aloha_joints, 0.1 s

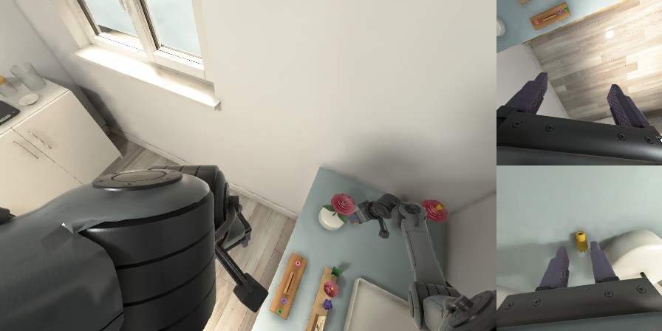R joints -11 22 47 66 -53 -53 14, 260 -618 835, 17 -3 -98, 17 99 0, 36. L joints 152 3 -117 118 -37 44 -148, 318 -34 1364, 0 0 -100, 0 100 0, 94. Torso joints 715. Base. Camera 220 -38 1756, 47 -30 -83, -53 -85 0
[2.653, 0.047, -2.043, 2.068, -0.650, 0.763, -2.584, 1.00, -0.192, 0.388, 0.814, 1.147, -0.920, -0.920, 0.236, 0.38, 0.715, 0.000, 0.000, 0.000]

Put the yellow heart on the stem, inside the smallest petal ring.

[2.653, 0.047, -2.043, 2.068, -0.650, 0.763, -2.584, 1.00, -0.187, 0.394, 0.791, 1.111, -0.883, -0.894, 0.212, 0.38, 0.715, 0.000, 0.000, 0.000]
